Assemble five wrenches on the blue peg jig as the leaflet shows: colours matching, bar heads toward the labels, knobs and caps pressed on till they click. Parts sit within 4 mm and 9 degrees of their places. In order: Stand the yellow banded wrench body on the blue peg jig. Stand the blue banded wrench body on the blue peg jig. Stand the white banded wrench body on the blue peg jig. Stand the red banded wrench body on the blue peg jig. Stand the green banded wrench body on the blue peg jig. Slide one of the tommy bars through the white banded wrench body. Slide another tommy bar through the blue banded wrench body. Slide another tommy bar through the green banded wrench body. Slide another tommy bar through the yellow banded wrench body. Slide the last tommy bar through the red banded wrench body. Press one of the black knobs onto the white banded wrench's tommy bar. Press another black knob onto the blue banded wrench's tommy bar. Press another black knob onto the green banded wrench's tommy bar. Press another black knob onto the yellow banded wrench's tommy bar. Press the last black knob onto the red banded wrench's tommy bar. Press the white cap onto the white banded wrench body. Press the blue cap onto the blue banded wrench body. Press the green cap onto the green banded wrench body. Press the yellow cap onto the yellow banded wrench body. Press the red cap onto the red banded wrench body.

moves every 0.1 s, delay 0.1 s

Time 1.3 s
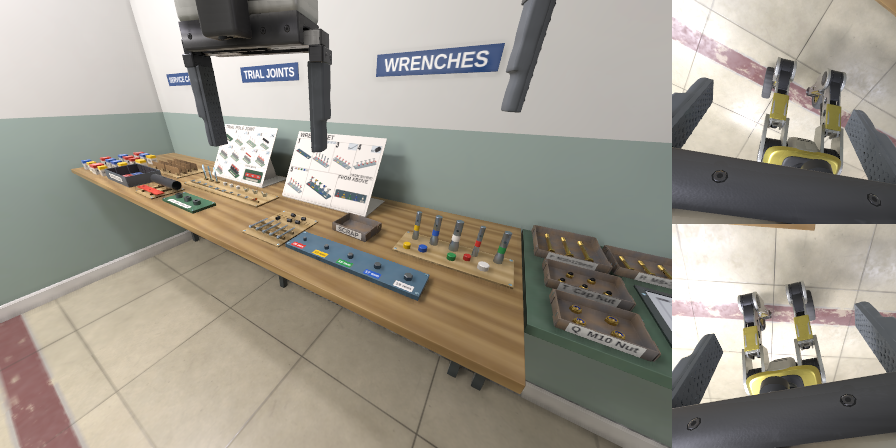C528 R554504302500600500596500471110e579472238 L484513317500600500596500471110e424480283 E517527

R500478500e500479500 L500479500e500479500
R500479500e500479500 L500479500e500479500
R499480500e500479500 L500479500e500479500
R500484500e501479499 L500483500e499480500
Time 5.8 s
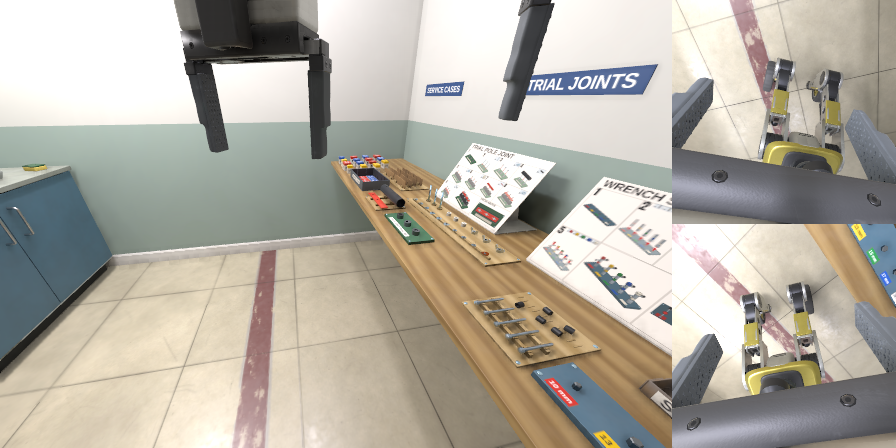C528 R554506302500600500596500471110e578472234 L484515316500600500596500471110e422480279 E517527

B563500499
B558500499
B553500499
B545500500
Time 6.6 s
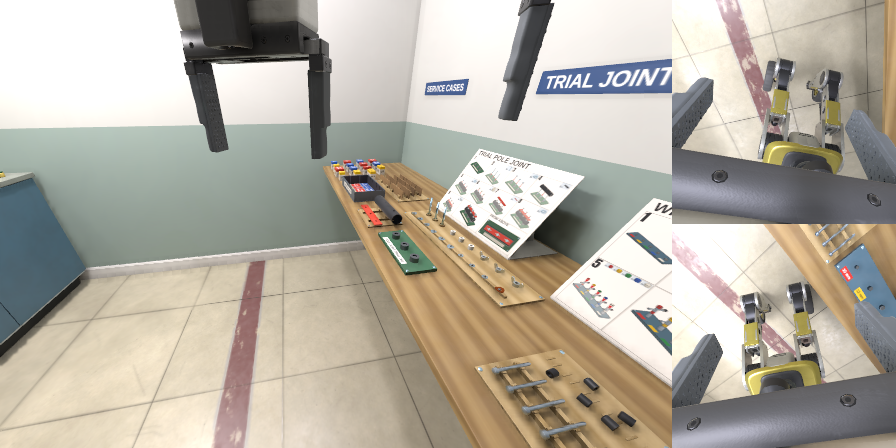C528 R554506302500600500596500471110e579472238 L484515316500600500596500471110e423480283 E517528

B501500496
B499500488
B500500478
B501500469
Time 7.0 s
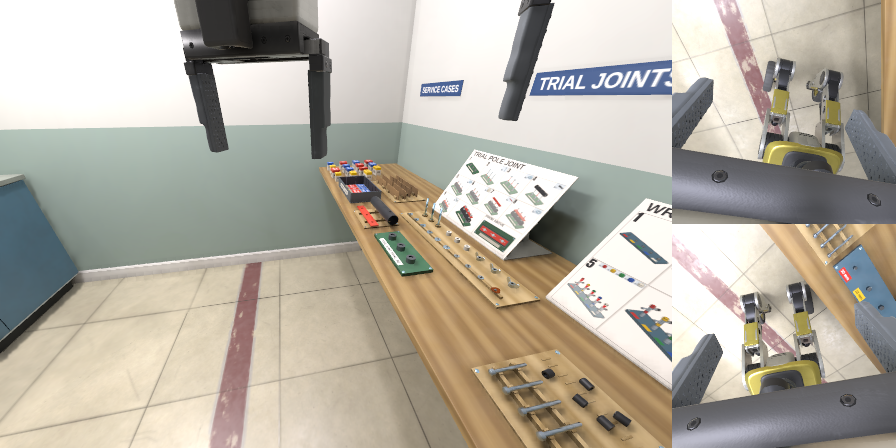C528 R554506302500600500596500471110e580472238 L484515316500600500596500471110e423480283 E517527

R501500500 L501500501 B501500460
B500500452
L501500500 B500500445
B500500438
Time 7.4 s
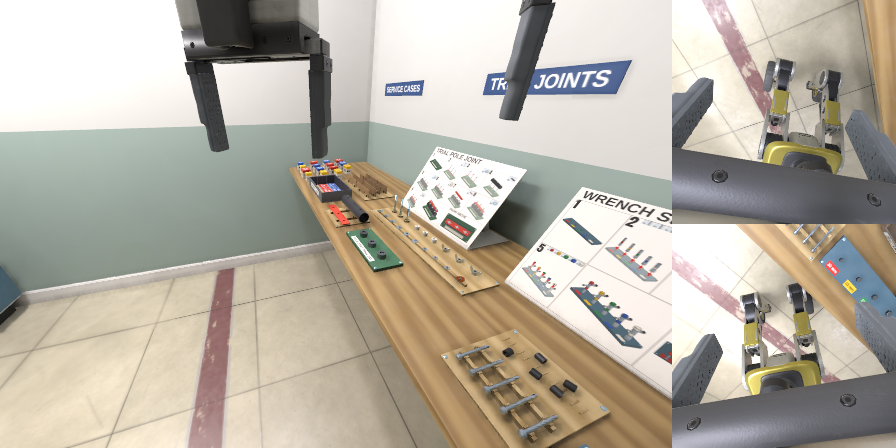C528 R554506302500600500596500471110e580472238 L484515317500600500596500471110e423480283 E517527

R501500500 B500500432
B500500427
B500500423
L501500500 B500500419
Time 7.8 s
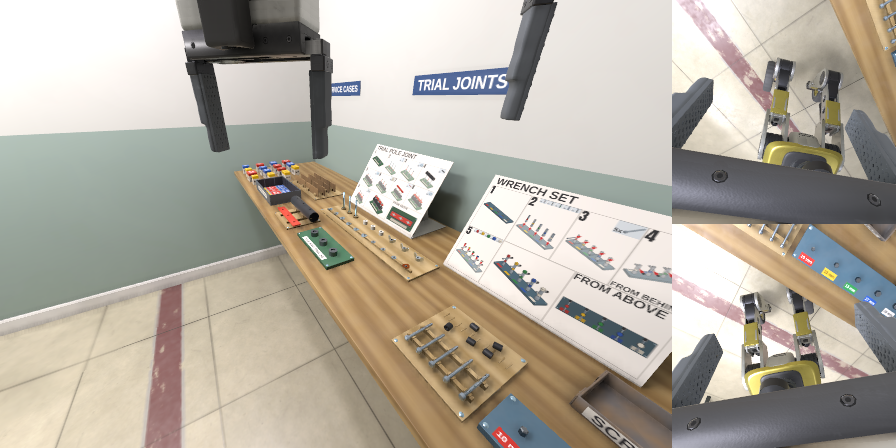C528 R554506302500600500596500471110e579472240 L484515317500600500596500471110e422480281 E517527

B500500417
B500500417
B500500417
B500500418
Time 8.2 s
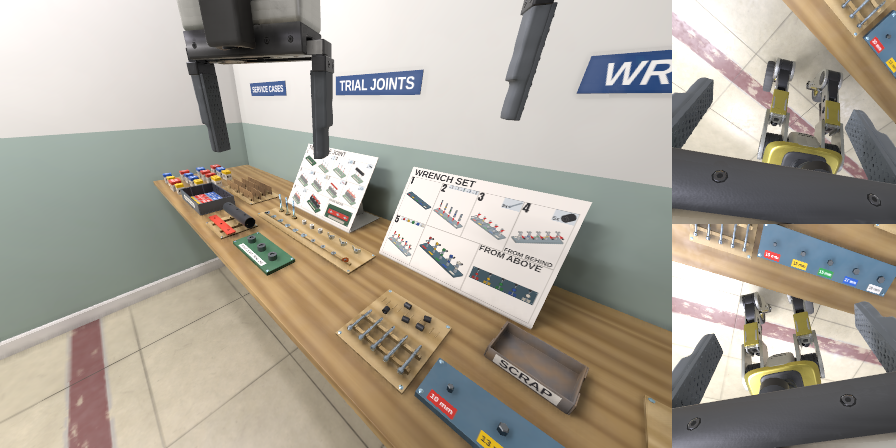C528 R554506302500600500596500471110e580472238 L484515317500600500596500471110e424480283 E517527

B500500420
B500500423
B500500428
B500500433
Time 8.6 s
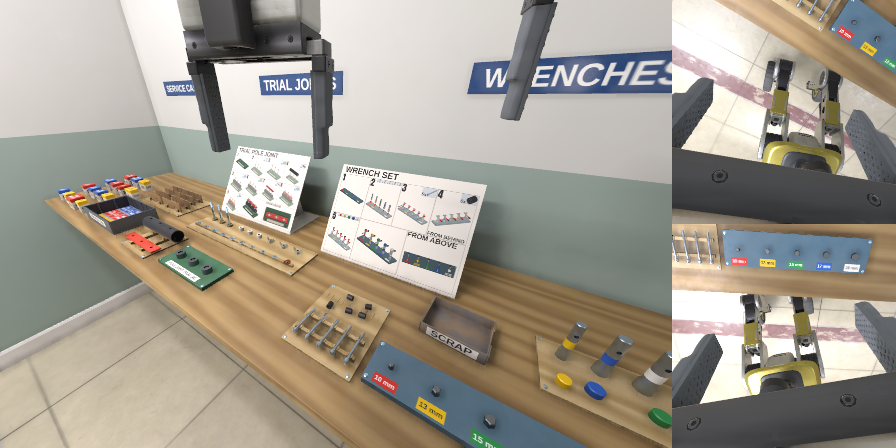C528 R554506302500600500596500471110e580472238 L484515317500600500596500471110e424480283 E517527

L499500500 B500500440
B500500447
B500500454
R499500500 B500500462
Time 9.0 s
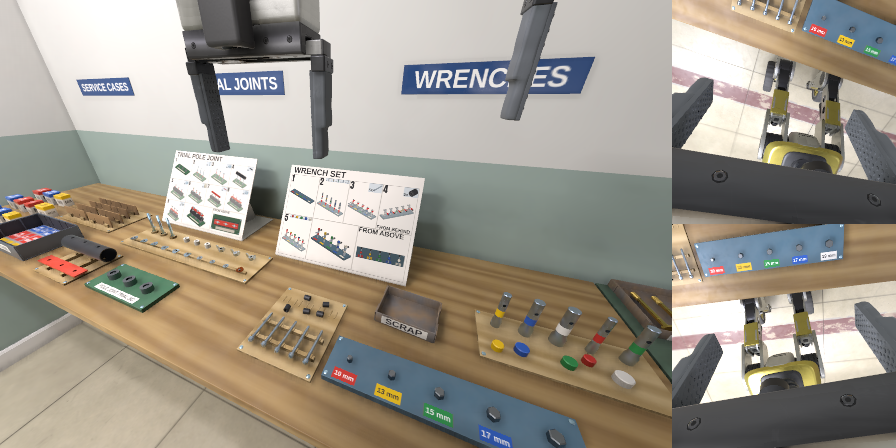C528 R554506302500600500596500471110e580472238 L484515317500600500596500471110e423480283 E517527

B500500471
L499500500 B500500481
B500500491
R499500500
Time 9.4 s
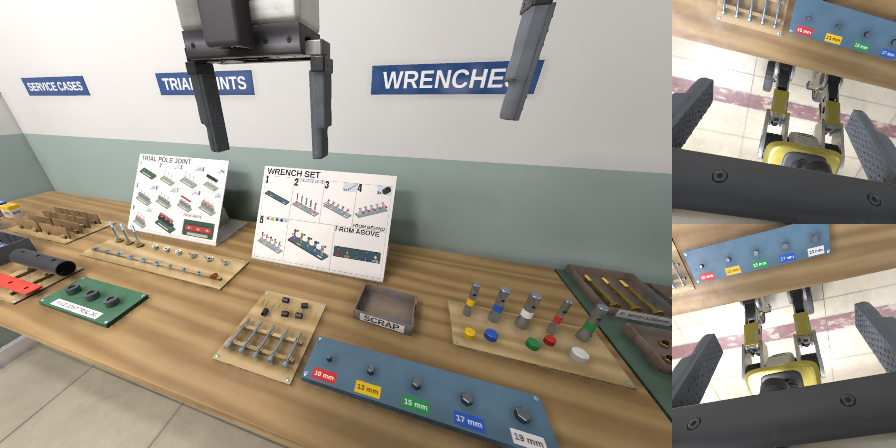C528 R554506302500600500596500471110e580472238 L484515317500600500596500471110e423480283 E517527

L499500500
hold
hold
hold
E492510
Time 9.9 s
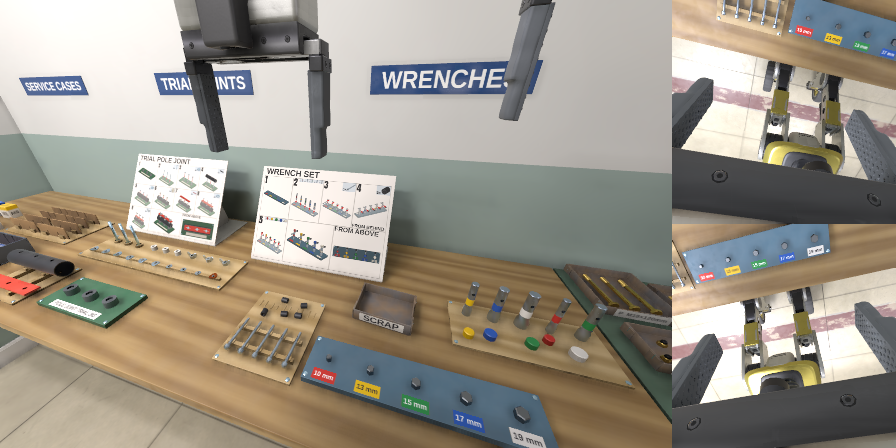C528 R554506302500600500596500471110e580472238 L484515317500600500596500471110e423480283 E517527

E475535
E453564
E440582
E443578
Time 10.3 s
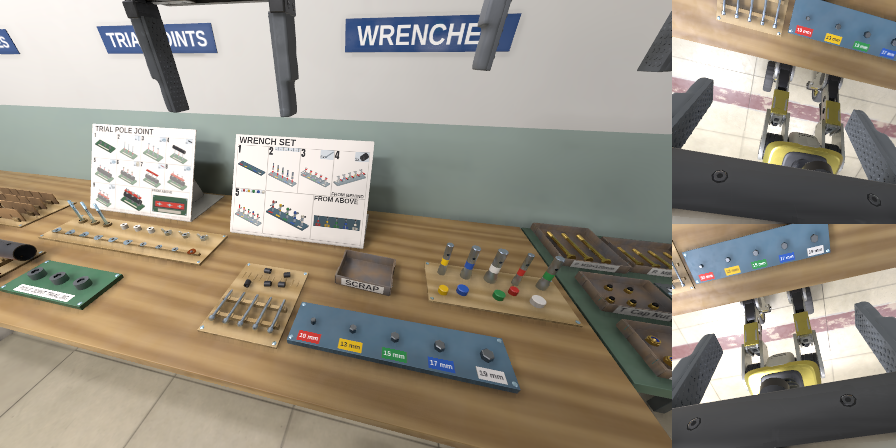C537 R545502308500600500598500483110e578469248 L473511315500600500599500483110e417477274 E510537

E461553
hold
hold
hold
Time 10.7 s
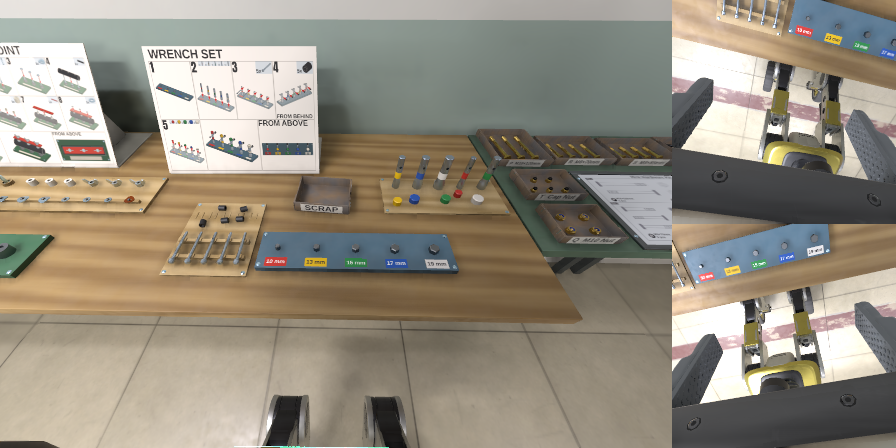C550 R530497316500600500600500500110e573464262 L459506311500600500600500500110e410472261 E500550

hold
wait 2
R501510507501501500460e506505508 L496507500
R503522515502502499460e513512517 L492515499501500500500
R505535525503504499460e515516522 L487525499502500500500e478516500
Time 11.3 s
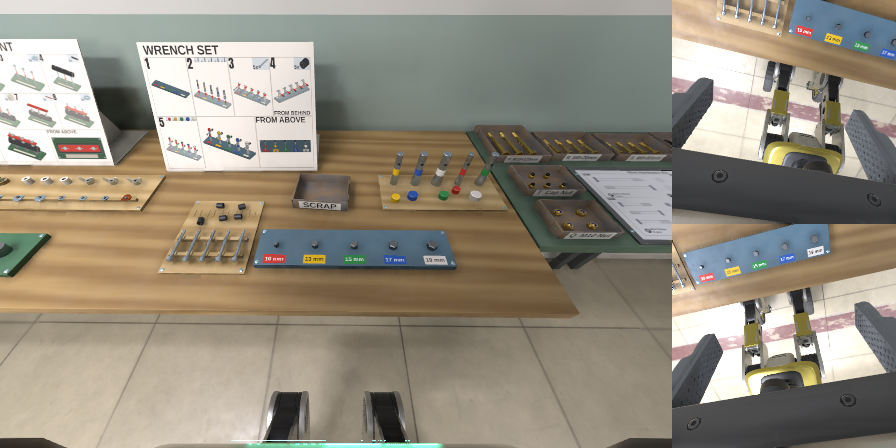C550 R531500318500600501600500499083e576466266 L458508311500600500600500500110e408473261 E500550

R506544531504505499474e513518524 L483531499503500500500e472522500
R506550534504505499500e511520525 L478537498503500500500
R506552536505505499500e507519523 L477540498503500500500e469530497
R507552536505506499500e502518521 L477541497503500500500
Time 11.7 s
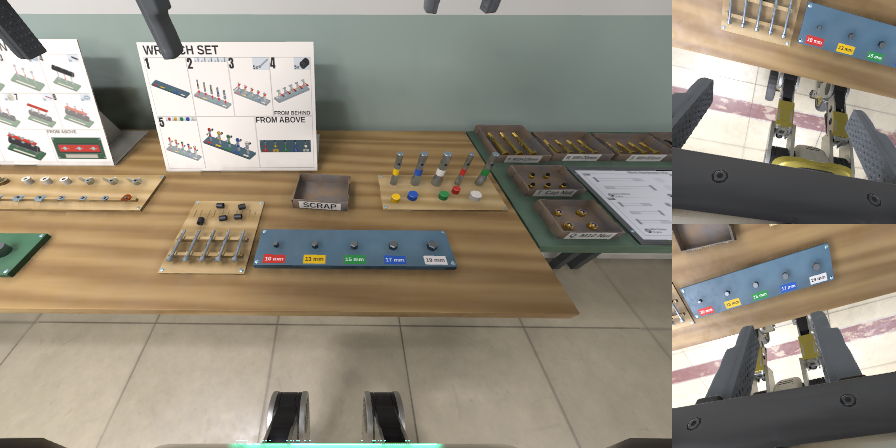C550 R533516329502600505600498493045e580472274 L451520310500600504600500500110e399480260 E500550

R507552536505506499500e504523524 L476542498503501500500
R507552536505505499500 L477542498503501500500
R507552537505505500500 L477542498503500500500e475537493
R506552537505506500500e499530525 L477541497503500500500
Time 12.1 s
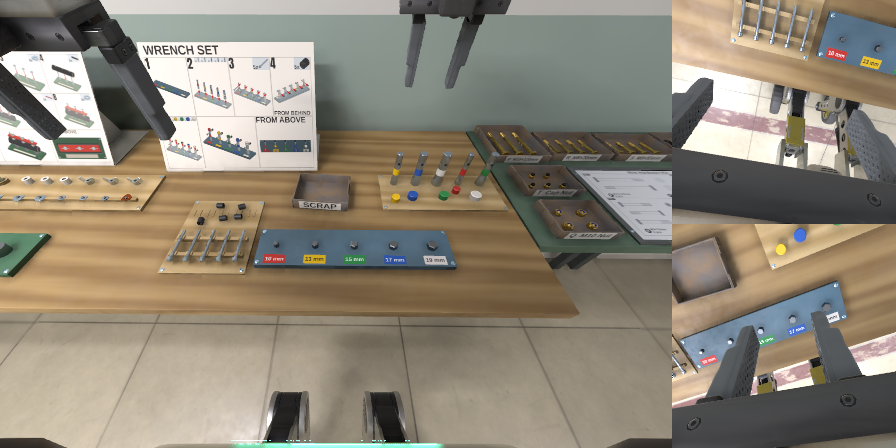C550 R536538345504599512599498485045e581481284 L441538309500600509600500499110e387493258 E500550

R506552536506506500500e498532524 L476541497504500500500
R507551536506505500500e496533523 L477540498504500500500
R507550536506505499500e494536522 L479539498503500500500e485536486
R506547534505505499500 L482533498502500501500
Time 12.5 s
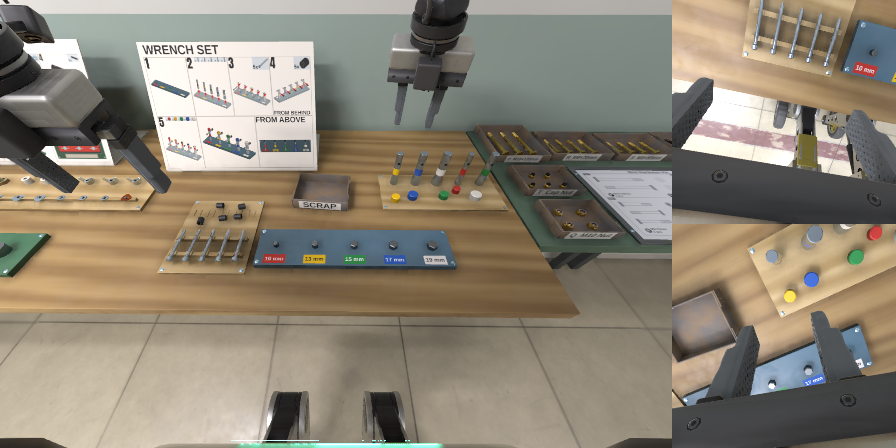C550 R538560360506598518597499477045e579494294 L431555308501599514600500499110e378508252 E500550

R506542530504504500500 L484528498502500501500
R505530522504503500500 L489519499
R503520514503502500500 L493513499501500500500
R501509508 L496506499
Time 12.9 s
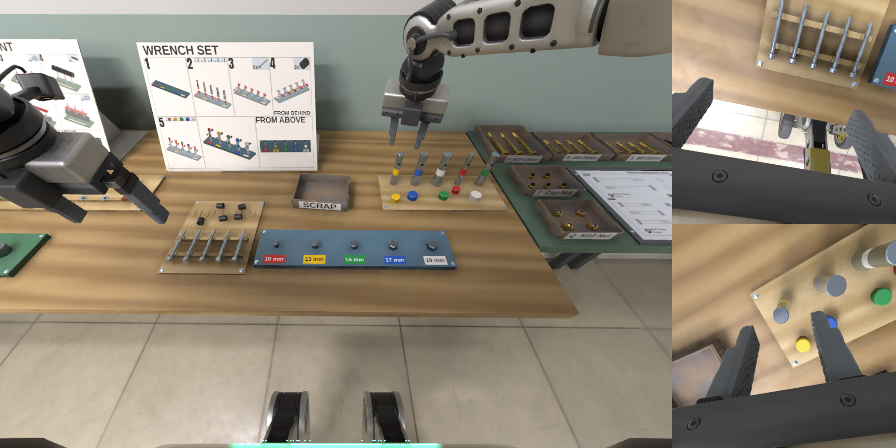C550 R541579373508597524596500471045e575509301 L425568307500599517600500499110e374520246 E500550

hold
L500500500
hold
R500501500
R500507500
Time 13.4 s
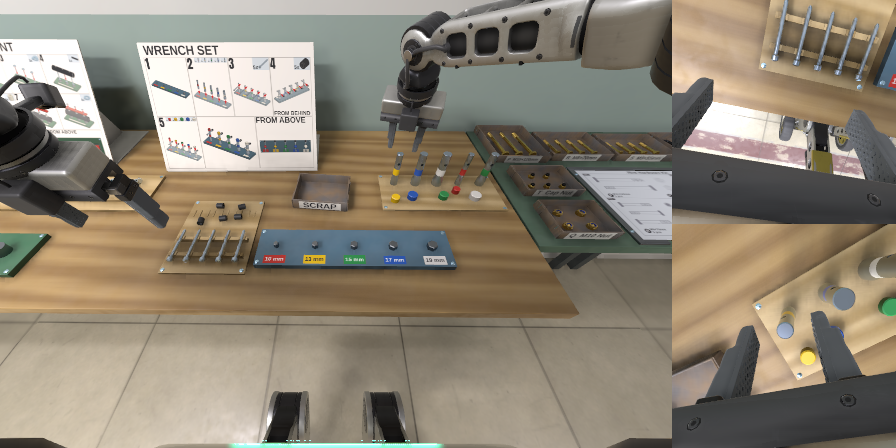C550 R541581374508597525595500470045e574509302 L424569307500598517600500499110e374520246 E500550

R500514500
R500519500500499500500
R500520500e503515503
R500518500
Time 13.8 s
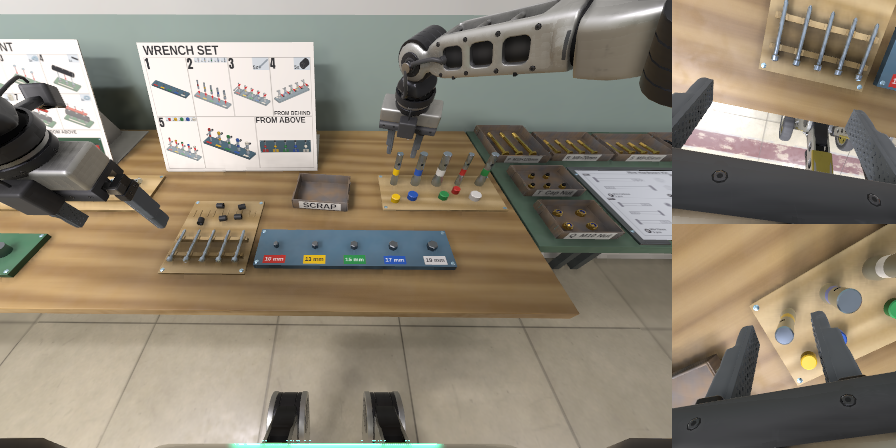C550 R541587374507597525596500471045e575514303 L424569307500599517600500499110e374520246 E500550

R500513500
R500507500
hold
hold
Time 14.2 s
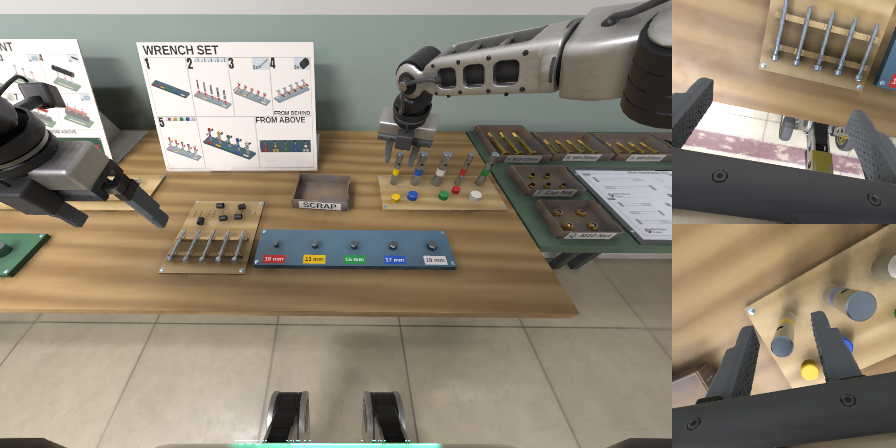C550 R541591374507597525596500471045e575516303 L424569307500598517600500499110e374520246 E500550

hold
R500499500500499500460
R500499500500499500460
R499500500500500500460
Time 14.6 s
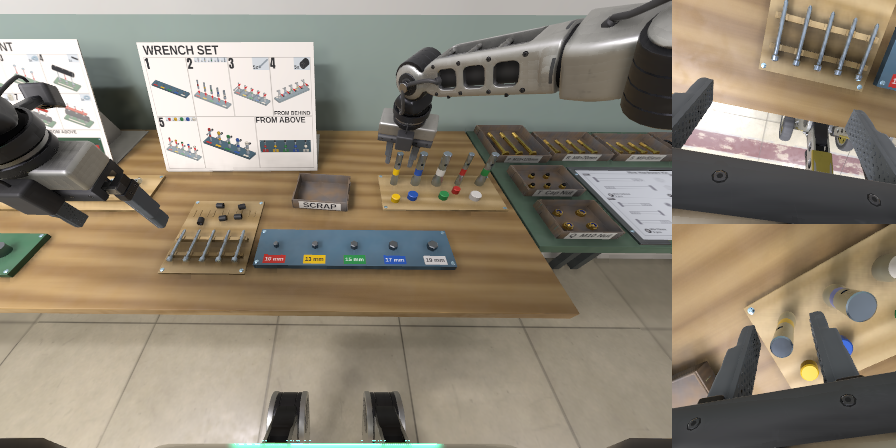C550 R541591374507597525596500472027e575516303 L424569307500598517600500499110e374520246 E500550

R500500500500500500485
hold
hold
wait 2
R500489500
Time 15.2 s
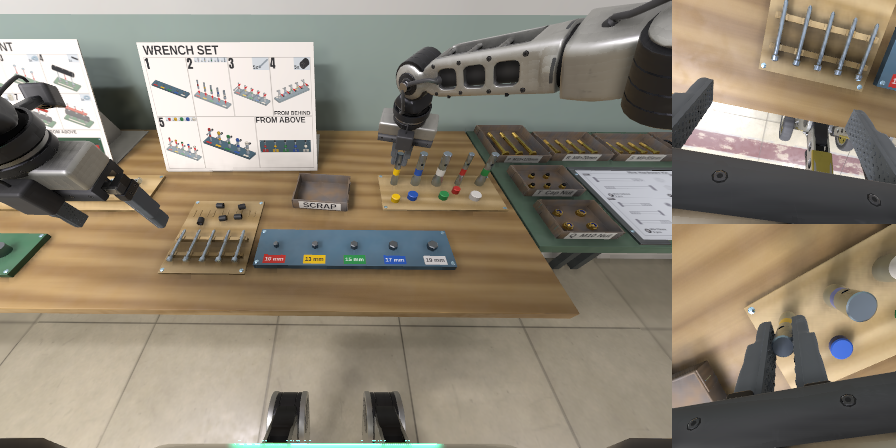C550 R541591374507597525596500472015e575516303 L424569307500598517600500499110e374520246 E500550

R498477499
R489469490
R479470478
R468480466
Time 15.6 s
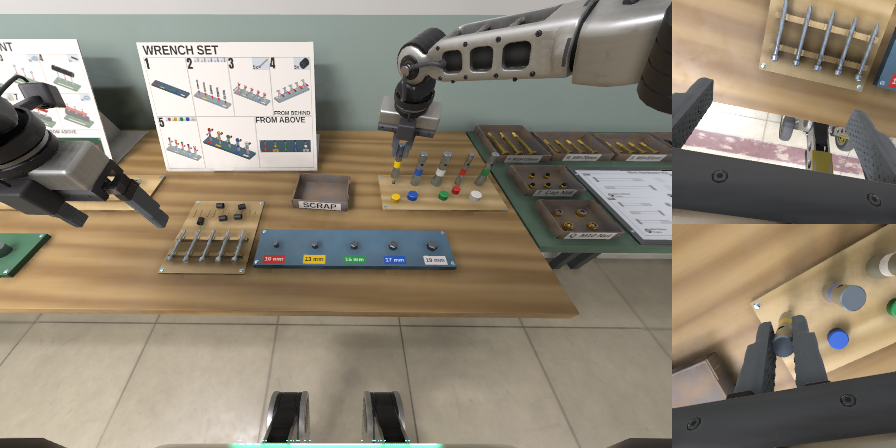C550 R538582371507597525596500472015e576509301 L424569307500599517600500499110e374520246 E500550

R461492458
R457500455
R457500455e483483497
R457500454
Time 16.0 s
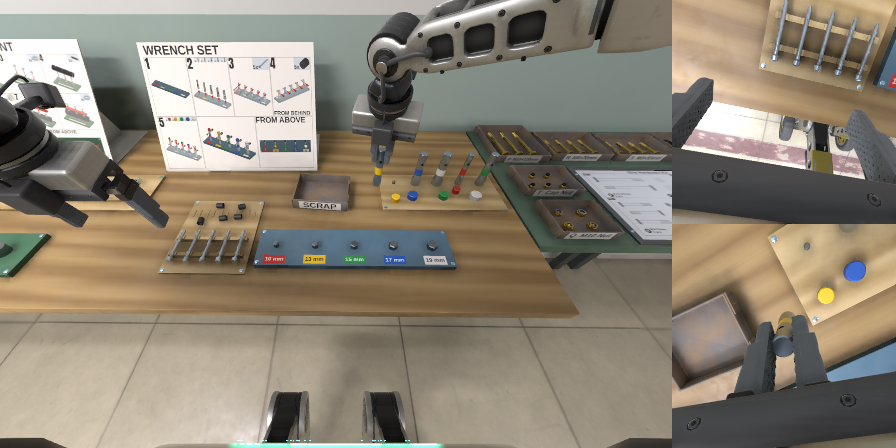C550 R521579354507596525596500472015e571501299 L424569307500599517600500499110e374520246 E500550

R457500454
R457500455
R458500456
R462503460
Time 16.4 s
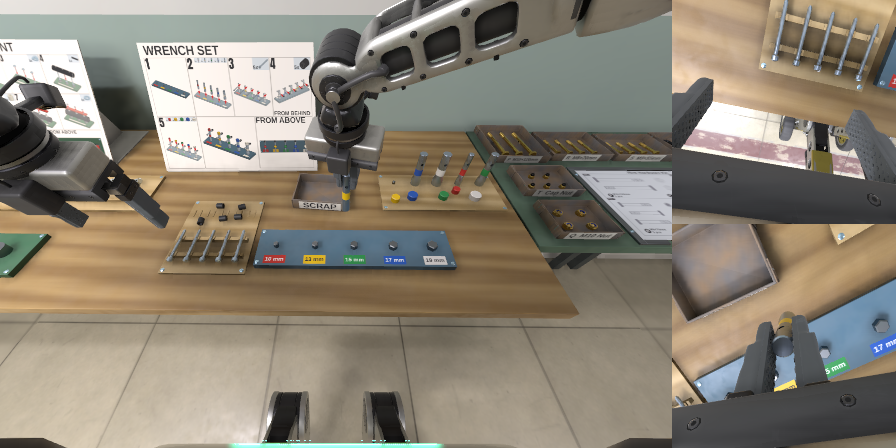C550 R505579337507596525596500472015e563497299 L424569307500599517600500499110e374520246 E500550

R468506466e471496497
R480511479e479500498
R491514490
R498511497
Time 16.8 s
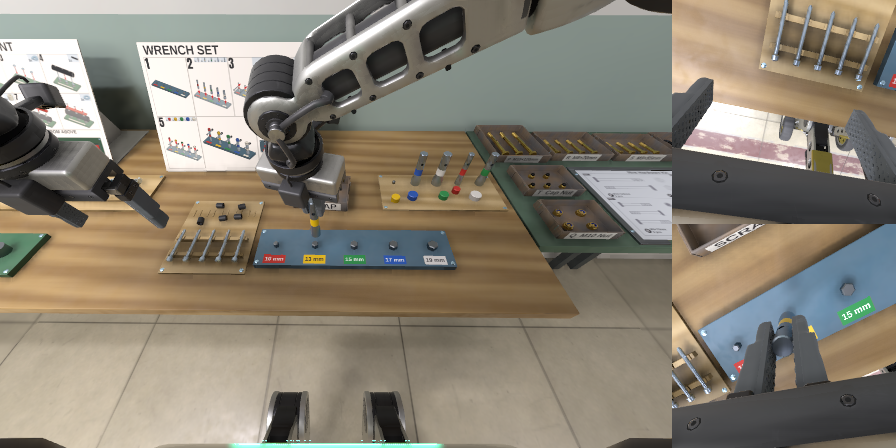C550 R492582323508596525596500472015e551496298 L424569307500599517600500499110e374520246 E500550

hold
hold
hold
R501501501
R501503501
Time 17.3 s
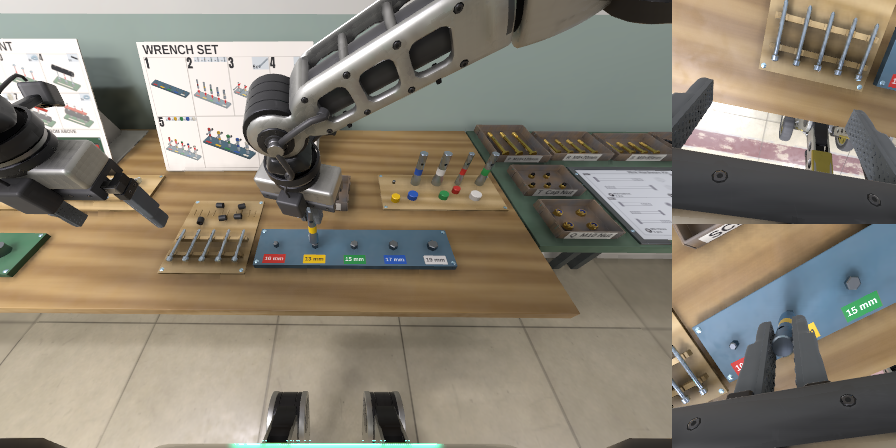C550 R492584322507597525596500472015e551497298 L424569307500598517600500499110e374520246 E500550

R501505500500501500500
R501505500
R501505500
R501505500
